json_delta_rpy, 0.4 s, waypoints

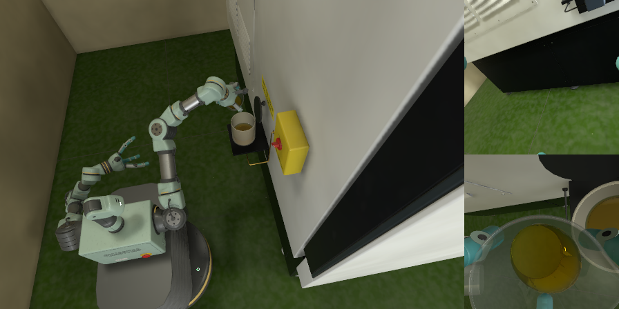R 501 -560 976, 43 -38 -82, -64 51 -57, 85, tips 0 -47 146, 38 25 147, -49 32 147. L 431 -43 786, 45 -87 -22, -89 -46 1, 142, tips 0 82 147, 71 -41 147, -71 -41 147. Camera -369 -455 1937, 52 -4 -86, -17 -98 -6

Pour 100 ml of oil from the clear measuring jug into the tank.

{"right": {"position": {"x": 23.1, "y": -17.6, "z": -29.4}, "rotation": {"roll": -1.7, "pitch": -14.5, "yaw": 5.7}, "grip": 0.50, "thumb": {"thumb_x": 0.0, "thumb_y": 17.4, "thumb_z": -2.4}, "index": {"index_x": -33.9, "index_y": -16.3, "index_z": -12.0}, "middle": {"middle_x": 36.0, "middle_y": -17.2, "middle_z": -8.0}}, "left": {"position": {"x": -0.2, "y": -0.4, "z": 0.2}, "rotation": {"roll": 0.0, "pitch": -0.1, "yaw": 0.0}}}
